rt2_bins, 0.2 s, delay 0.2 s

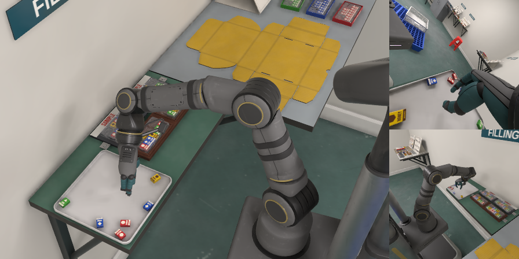R 444 56 851, 2 7 -100, -18 98 7, 13, tips 13 21 104, 13 58 105, 5 37 62. Base. Camera 72 717 1829, 21 -66 -72, -95 -31 1

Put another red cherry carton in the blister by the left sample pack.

0 124 142 122 125 128 135 212 128 128 128 128 128 128 128 128 128 128 128 128
